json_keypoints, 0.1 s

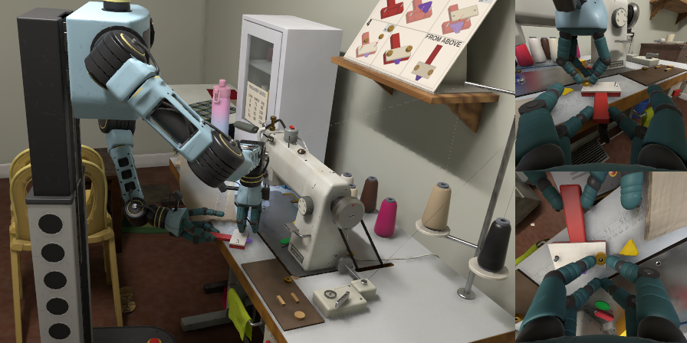R 400 -40 31, 4 -1 -100, 32 95 0, 12, tips 18 -14 131, 19 14 131, -19 6 131, -19 -6 130. L 302 -43 25, 95 -30 -8, -30 -96 0, 112, tips 19 70 129, 19 -59 132, -19 -18 131, -19 18 131. Base. Camera 178 -1288 738, 17 90 -39, 99 -15 8
{"right": {"points": [395.5, -38.6, 151.1, 395.4, -55.4, 31.2, 405.5, -25.1, 31.2], "thumb": [18.5, -14.1, 130.7], "index": [18.6, 14.0, 130.7], "middle": [-18.6, 5.6, 130.7], "ring": [-18.6, -6.5, 130.5]}, "left": {"points": [188.0, -7.8, 34.4, 282.7, -106.1, 24.5, 321.7, 19.6, 24.6], "thumb": [18.6, 70.4, 129.1], "index": [18.6, -59.0, 131.9], "middle": [-18.6, -17.6, 130.6], "ring": [-18.6, 17.5, 130.7]}, "base": [0.0, 0.0, 0.000]}

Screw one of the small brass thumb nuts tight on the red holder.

{"right": {"points": [390.6, -44.0, 147.6, 386.8, -54.6, 27.7, 402.5, -42.1, 27.8], "thumb": [18.6, -7.4, 129.0], "index": [18.6, 5.5, 128.0], "middle": [-18.6, -1.8, 127.6], "ring": [-18.6, 1.0, 127.4]}, "left": {"points": [188.1, -7.9, 34.5, 282.8, -106.1, 24.4, 321.7, 19.5, 24.6], "thumb": [18.6, 69.9, 129.2], "index": [18.6, -58.0, 131.9], "middle": [-18.6, -4.3, 125.8], "ring": [-18.6, 4.2, 125.9]}, "base": [-0.1, -0.1, 0.000]}
